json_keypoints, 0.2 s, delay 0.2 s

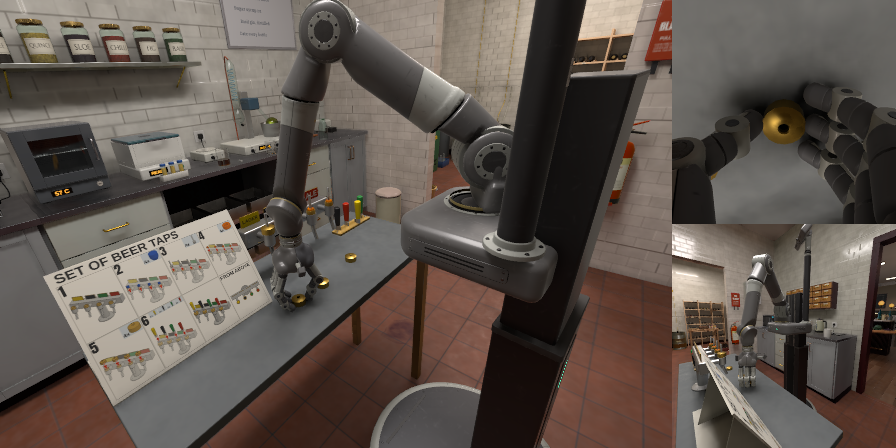R 444 239 825, 1 0 -100, 45 89 0, 37, tips 0 -31 176, 30 26 178, 0 29 178, -30 26 178. Base. Camera -190 668 1392, 66 -62 -42, -70 -71 -6
{"arm": {"points": [442.8, 239.3, 945.0, 430.8, 214.2, 824.8, 456.5, 264.7, 825.1], "thumb": [0.0, -30.8, 176.0], "index": [30.3, 25.7, 178.1], "middle": [0.0, 29.1, 178.3], "ring": [-30.3, 25.9, 177.7]}, "base": [0.0, 0.0, 0.000]}

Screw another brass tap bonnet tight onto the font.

{"arm": {"points": [443.6, 238.9, 953.6, 435.2, 220.7, 833.5, 453.8, 257.3, 833.7], "thumb": [0.0, -23.3, 173.4], "index": [30.3, 23.7, 177.0], "middle": [0.0, 23.9, 177.2], "ring": [-30.3, 23.8, 176.7]}, "base": [0.1, 0.0, 0.000]}
